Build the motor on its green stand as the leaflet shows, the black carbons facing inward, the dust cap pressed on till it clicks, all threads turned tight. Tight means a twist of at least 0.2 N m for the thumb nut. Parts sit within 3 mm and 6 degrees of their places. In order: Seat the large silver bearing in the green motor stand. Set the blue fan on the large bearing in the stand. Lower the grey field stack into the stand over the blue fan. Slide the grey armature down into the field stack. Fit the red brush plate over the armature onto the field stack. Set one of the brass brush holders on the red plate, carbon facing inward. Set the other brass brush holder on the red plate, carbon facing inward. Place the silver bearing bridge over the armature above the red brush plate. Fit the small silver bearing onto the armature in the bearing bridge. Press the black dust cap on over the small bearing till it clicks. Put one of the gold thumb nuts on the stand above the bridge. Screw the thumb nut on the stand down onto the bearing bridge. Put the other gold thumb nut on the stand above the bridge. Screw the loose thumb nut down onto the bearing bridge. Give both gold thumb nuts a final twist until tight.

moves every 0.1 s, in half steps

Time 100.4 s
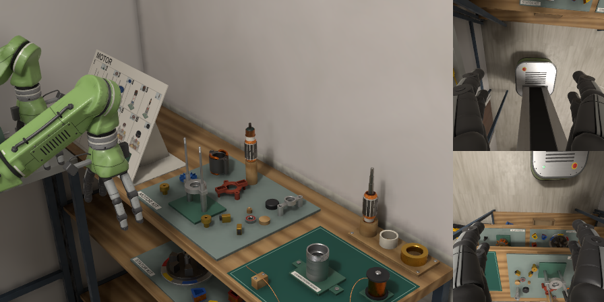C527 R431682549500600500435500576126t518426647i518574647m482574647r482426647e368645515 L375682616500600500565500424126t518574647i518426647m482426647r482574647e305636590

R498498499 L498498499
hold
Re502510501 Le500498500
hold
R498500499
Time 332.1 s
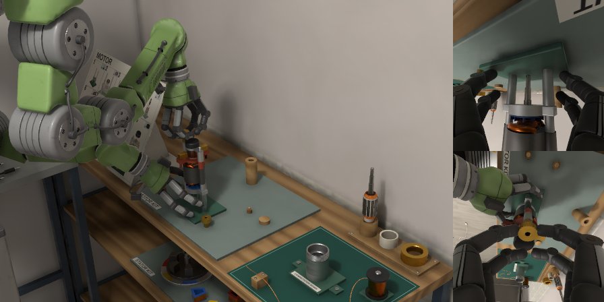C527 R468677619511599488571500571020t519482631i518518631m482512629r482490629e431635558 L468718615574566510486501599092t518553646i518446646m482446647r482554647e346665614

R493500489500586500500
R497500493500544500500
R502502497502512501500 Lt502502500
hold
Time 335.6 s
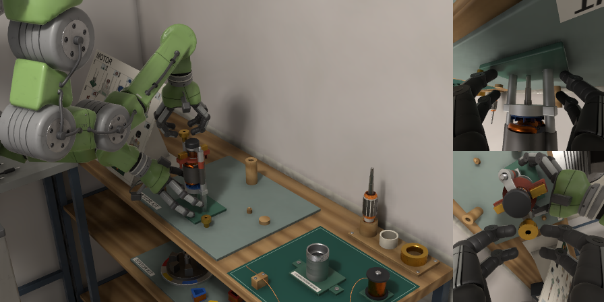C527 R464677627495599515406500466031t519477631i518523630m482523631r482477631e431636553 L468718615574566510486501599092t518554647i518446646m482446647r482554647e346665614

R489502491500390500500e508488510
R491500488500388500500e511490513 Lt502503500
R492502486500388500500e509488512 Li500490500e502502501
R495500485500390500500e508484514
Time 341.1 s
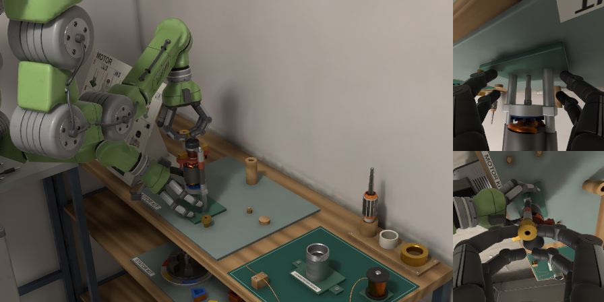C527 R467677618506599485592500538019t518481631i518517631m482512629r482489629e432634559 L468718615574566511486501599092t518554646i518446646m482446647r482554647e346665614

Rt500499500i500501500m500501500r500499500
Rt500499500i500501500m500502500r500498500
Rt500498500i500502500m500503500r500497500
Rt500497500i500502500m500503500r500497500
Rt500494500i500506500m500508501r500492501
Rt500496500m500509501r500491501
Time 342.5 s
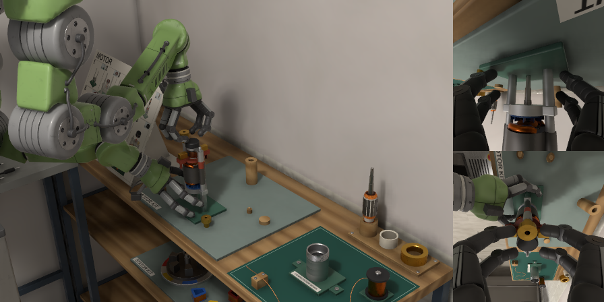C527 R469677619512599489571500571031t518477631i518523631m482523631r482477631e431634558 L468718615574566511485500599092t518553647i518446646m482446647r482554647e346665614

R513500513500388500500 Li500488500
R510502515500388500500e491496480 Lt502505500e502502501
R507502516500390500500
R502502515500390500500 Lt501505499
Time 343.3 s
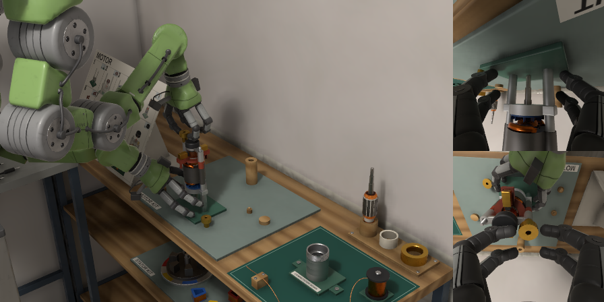C527 R469677626511599512427500568030t518477631i518523631m482524631r482477631e429635552 L468718615574566510486501599092t518554647i518446647m482446647r482554647e346666614

R490502508500388500500e504502498
R488502505499390502500e505500499
R487502502500390500500e507498504
R486502501500388500500e509496505
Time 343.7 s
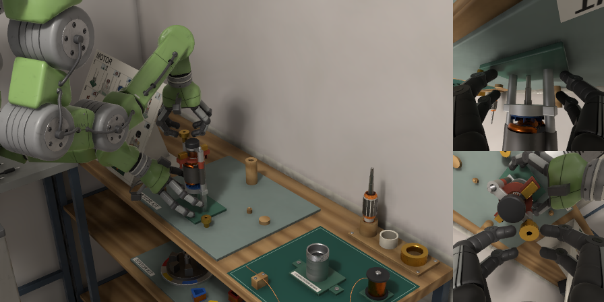C527 R465677627499599516400500495031t518477631i518523631m482524631r482477631e430635552 L468718615574566511485501599092t518554647i518446646m482446647r482554647e346665614

R486502496500388500500e509498508
R488500493500390500500e510496511
R489500491500390500500e511490513
R493500489500388500500e511484513 Le502498501
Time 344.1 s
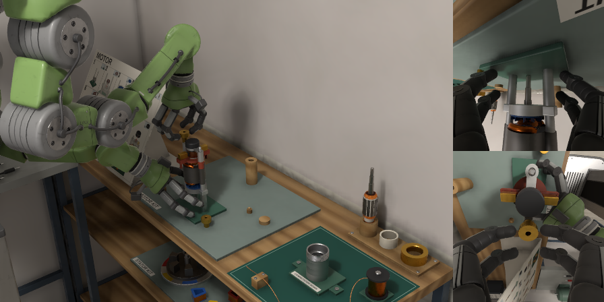C527 R462677625489599510434500425031t518477631i518523631m482524631r482477631e432634554 L468718615574566511485500599092t518554647i518446646m482446647r482554647e346665614

R494502487500388500500e510482515 Le502504501
R498502485500388500500e508486514 Lt502505499i500488499
R500500484500388500500e508482514 Le502502501
R503500483499388502500e505482515
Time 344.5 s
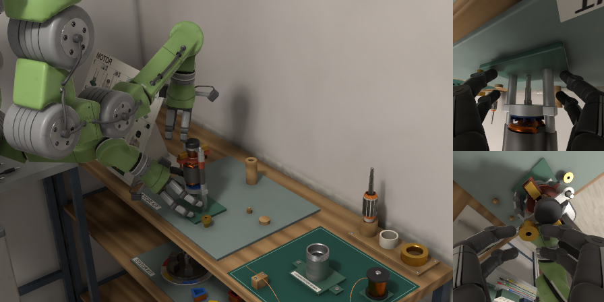C527 R461677622484599499508500400030t518477631i518523631m482524631r482477631e433630557 L468718615574566510486501599092t519554646i518446646m482446647r482554647e346665614

R506502482500388500500e503484514 Le502500501
R511502486502388501500e501488510
R514502485500388500500t500503500i500497500m500497500r500503500e499490509 Le502502501
R514502488500388500500t500505500i500495500m500495500r500505500e497484505 Lt501505500e502504501
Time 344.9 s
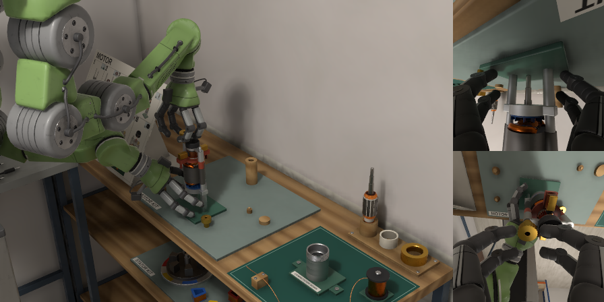C527 R463677618490599488577500436027t518478631i518522630m482523631r482478631e434627559 L468718615575566510486500599092t519554646i518446646m482446647r482554647e346665614

R515502490500396500500m500495500r500505500e496490502
R510500494500432500500t500503500i500495500m500495500r500505500e497496501
R505500499500482500500t500498500i500498500m500498500r500502500
R499502502500540500500t500503497i500492496m500492496r500508496
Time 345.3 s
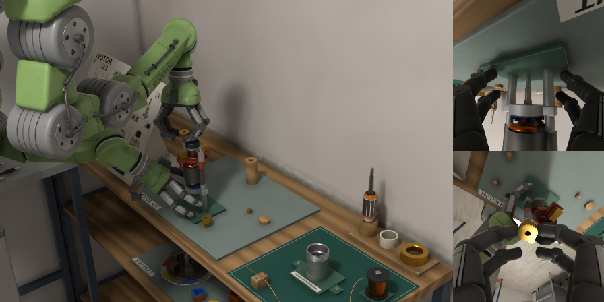C527 R464677618495599485594500466022t518480631i518518631m482518631r482483631e433626559 L468718615574566510486501599092t518554646i518446646m482446647r482554647e346665614

R492502505499586502500t500509494i500484491m500485491r500515491
R489500510499608502500t500514492i500480487m500481487r500519487
R492500514500612500500m500486491r500514491e503522495
R494498515500610500500t500515493i500479488m500489496r500511495e501514491
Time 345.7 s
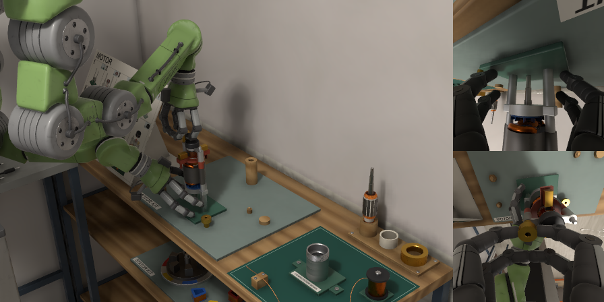C527 R461678620486599492545500411017t518483629i518516629m482506623r482494624e434631559 L468718615574566510486501599092t518554646i518446646m482446647r482554647e346665614

R498498515500610500500t501513494i500480490m500491498r500509497e498514487 Le502504501
R501498517500612500500t501511495i500482491m500493499r500507498e498518487 Le502498501
R504500516500612500500t500508496i500486493m500497499r500504499e495526488 Le503496502
R507502516500610500500t500506497i500488495m500501501r500501500e496534491 Lt501505500e503498502
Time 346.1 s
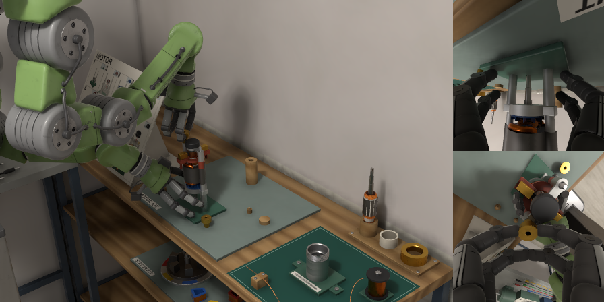C527 R461677624485599505468500405017t518483631i518516630m482506626r482494626e433635557 L468718615574566510486501599092t518554646i518446646m482446647r482554647e346665614

R510502515500610500500t500504498i500491496m500503502r500498501
R513500513500612500500t500503498i500493497m500504502r500497501
R516502512500612500500t500503499i500494498m500504502r500496502 Li500487499
R518502508500612500500t500502499i500495498m500504502r500496502
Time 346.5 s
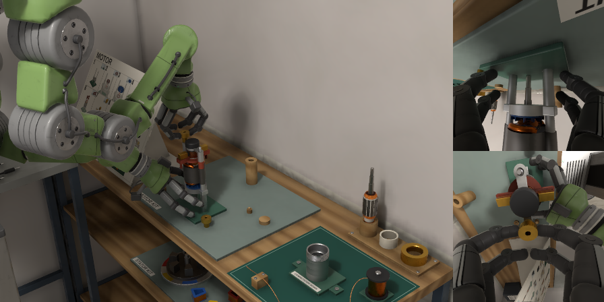C527 R463677626493599514410500457019t519482631i518517631m482510628r482491628e433643555 L468718615574566511485501599092t518554647i518446646m482446647r482554647e346665614

R520502505499612502500i500495498m500504501r500496502
R520502502499610502500i500496498m500503501
R522502499500610500500t500501500r500498501
R519502495500612500500i500496499
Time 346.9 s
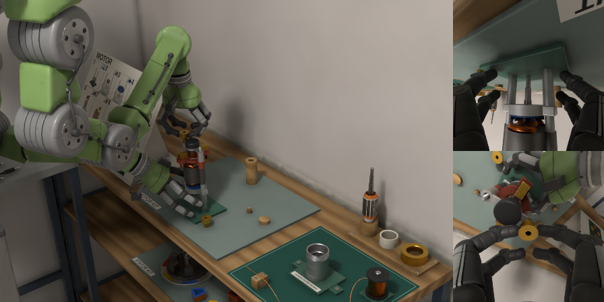C527 R467677627506599515406500535020t519482631i518518631m482513629r482488630e432648556 L468718615574566511485501599092t518554647i518446647m482446647r482554647e346665614

R518502492500612500500t500502499i500494498m500499500
R516502489499612502500t500504498i500492497m500497499r500503499e500502507
R514502488499610502500i500491496m500496498r500504498e497488505 Le502500501
R511502486500610500500t500505498i500490496e496474502 Le502504501
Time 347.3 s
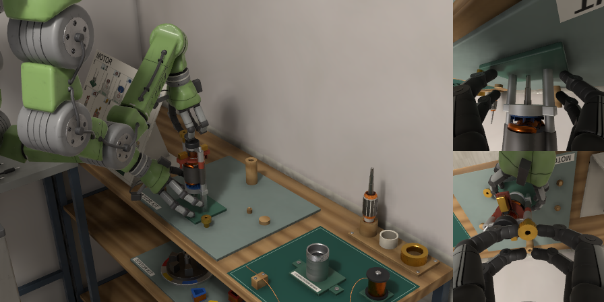C527 R470677624514599506459500591019t519482631i518517631m482511628r482490629e431649557 L468718615574566511485501599092t518554647i518446647m482446647r482554647e346665614

R507502484500610500500i500492496e496466500 Le500504500
R506502482500612500500t500504498i501493497m500501500r500499500e497462501 Li500488499e500502500
R503502483500612500500t500503498i501494497m500502501e501460503 Le502502501
R499502483500612500500t500502499i501495498m500503502r500497501e502458504 Le503502499
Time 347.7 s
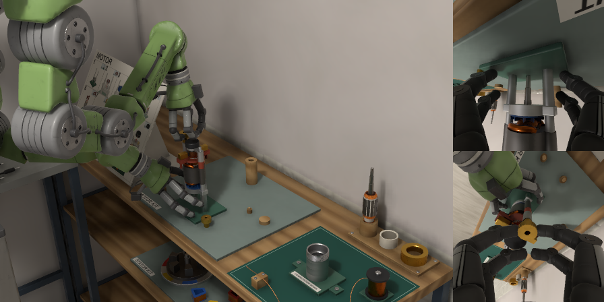C527 R470678620515599494538500593019t519482631i518517631m482511628r482490628e431641558 L468718615574566511485501599092t518554647i518446647m482446647r482554647e346665614

R495502485502612501500i501496498r500497501e502458504 Le500500500
R492502486502610501500m500502501e505472508 Lt502506499
R491502488500604500500i501496498e508488510
R494502494500566500500i501494498m500500499r500501500e505498508
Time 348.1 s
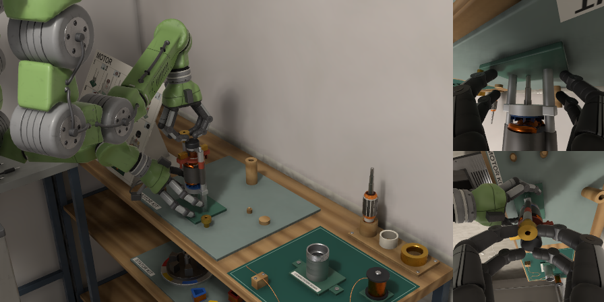C527 R468678618507599486591500542019t519482631i518517631m482513630r482488629e432635559 L468718615574566510486501599092t519554646i518446647m482446647r482554647e346665614

R501502498500526500500t500504498i501493497m500498499r500502499e502500504
Rt500505497i501491496m500496498r500504498
Rt500506497i501490496m500495498r500504498
R503500499t500505498i501493497m500498499
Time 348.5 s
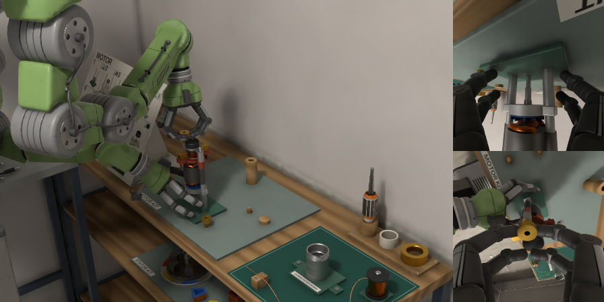C527 R467678618506599485593500538018t519482630i518516630m482509628r482491627e432635560 L468718615574566510486501599092t519554646i518446647m482446647r482554647e346665614

Rt500501499i500498499m500501500r500499500
Rt500499500i500501500m500504501r500497501
Rt500498500i500501500m500504501r500496501
Rt500498500i500502500m500504501r500496501
Rt500497500i500502500m500504501r500496501
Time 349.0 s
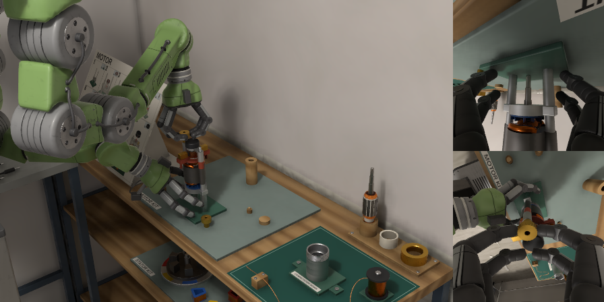C527 R467678618506599485593500538022t519480631i518518631m482513628r482488628e432635559 L468718615574566510486501599092t519554646i518446647m482446647r482554647e346665614

Rt500495500i500506500m500508501r500491501 Lt501506500
Rt500497500m500509502r500490502
hold
hold
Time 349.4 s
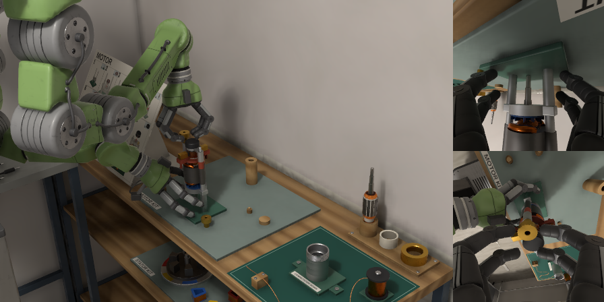C527 R467678618506599485593500538031t519476631i518523631m482521630r482479630e432635559 L468718615574566511486500599092t518554647i518446647m482446647r482554647e346665614

hold
Rm500501500r500499500
R504502500500492500500m500501500
R510502503500456500500
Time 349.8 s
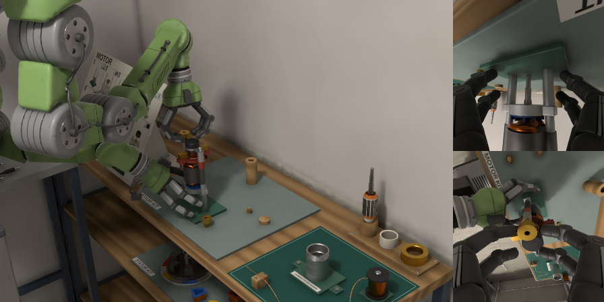C527 R468678618507599486590500543032t519476631i518524631m482523631r482477630e432635559 L468718615574566511485500599092t518554647i518446647m482446647r482554647e346665614

R513502505499416502500
R514500508499394502500t499501500
R512500512500390500500e491498480 Le502502501
R510500515503390499500e491498480
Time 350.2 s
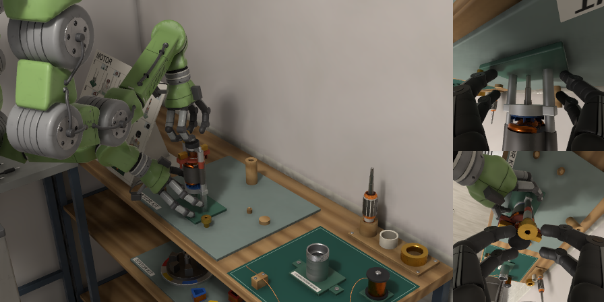C527 R470678620515599494537500593031t518477631i518524631m482523631r482477630e431635557 L468718615574566511485500599092t518554647i518446647m482446647r482554647e346665614

R507502516502390501500e492500479
R504502516500388500500e494498483
R501502514500390500500e494494483 Le502498501
R498502515500390500500e497502486
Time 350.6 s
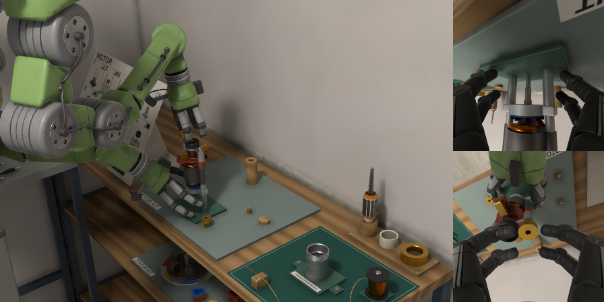C527 R470678624514599506459500591031t518477630i518524631m482523631r482477630e429634553 L468718615574566511485500599092t518554647i518446647m482446647r482554647e346665614

R495502513500390500500e499506490
R493502512500390500500e501506491
R490502508502390501500t501499501e503504495
R490502506500388500500e504502498
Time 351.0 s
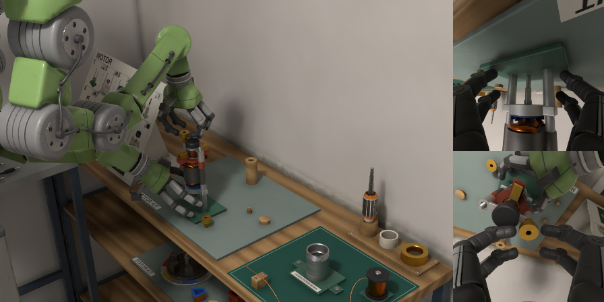C527 R467678626505599515406500535031t518477630i518524631m482523631r482477630e429635552 L468718615574566511485501599092t518554647i518446647m482446647r482554647e346666614

R489502503500388500500e506500501
R486502501500388500500e507498504
R486502496500390500500e508496507
R488500493500390500500e508494510 Lt501506499
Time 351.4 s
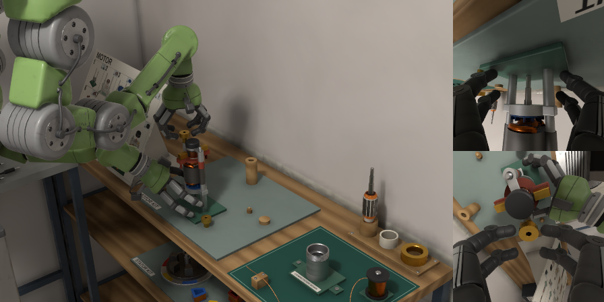C527 R464678626493599514410500457031t519476631i518524631m482523631r482477630e431635552 L468718615574566511485500599092t518554647i518446647m482446647r482554647e346665614

R489500491502390501500e511488513 Le502500501
R493502489500388500500e511488513
R494502487500388500500e510484515 Le502502501
R498502485500388500500e508486514
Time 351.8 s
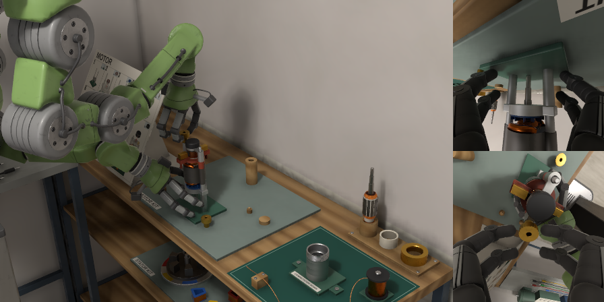C527 R461678624485599505468500405031t519476631i518524631m482523631r482477630e433632555 L468718615574566510486501599092t518554646i518446647m482446647r482554647e346665614

R499500483500388500500e506482513 Le502502501
R503498483500388500500e505482515
R507502484500388500500e503482514 Le502500501
R520502486501388498500e505488512
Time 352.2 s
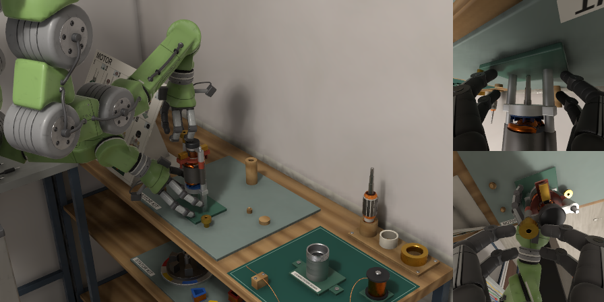C527 R461677620486599493546500411031t519476631i518524630m482523631r482477630e433629558 L468718615575566511485501599093t518555646i518446647m482446647r482554647e346665614

R520504486499388502500t499503500i500497500m500497500r500502501e501488510 Lt502505500e499504502
R517504487499388502500t499505499i500495500m500495500r500505500e497490505 Lt502504500i500488498
R515502490500394500500t500505500e495488501 Le502502501
R510502494500432500500t500499500i500496501m500495500r500505500
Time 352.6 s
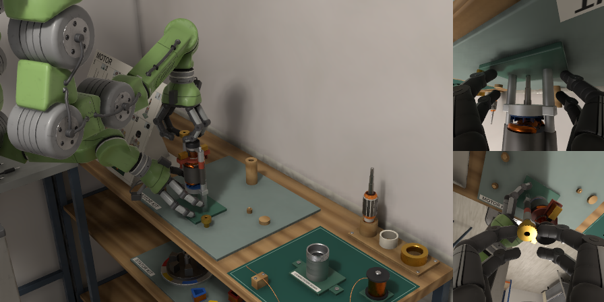C527 R464678617495599485594500466023t518480631i518519630m482519631r482481630e433626559 L468718615574566511485500599093t519554647i518445646m482446647r482554647e346665614

R505502499500482500500i500496501m500495500r500504500
R498500503500540500500t500500499i500498499m500498499r500502499
R491500507502584501500t500508496i500491495m500491495r500509495 Li500489499
R489502510502606501500t500513493i500484490m500484490r500516490
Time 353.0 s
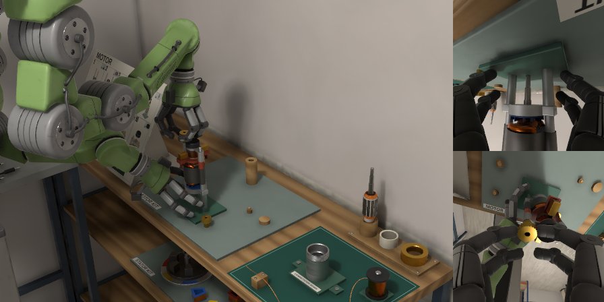C527 R463678618490599488577500436020t518481630i518516630m482513628r482487628e433628559 L468718615574566511485500599093t519554647i518445646m482446647r482554647e346665614

R491502511499612502500t500515492i500479487m500481488r500519488e503524495
R493500512499612502500t500513493i500480488m500487492r500513492e501518494 Le502502501
R495500513499612502500t500515493i500478488m500489495r500511495e498512487 Lt501504500i500489500
R498500515502612501500t500513494i500480490m500490497r500510497e497522486 Le503500502
